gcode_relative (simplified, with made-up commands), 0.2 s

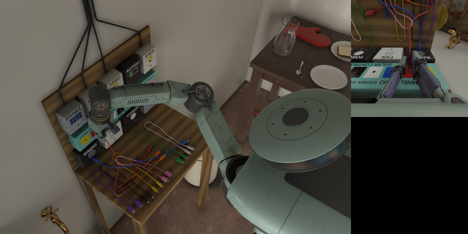R 786 116 204, 19 0 -98, 1 100 0, 12. Base. Camera 81 568 1250, 39 -51 -77, -80 -60 0

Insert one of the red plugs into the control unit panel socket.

G91 G1 X3.7 Y-0.2 Z-0.6 A0.0 B0.0 C0.0 S0.5
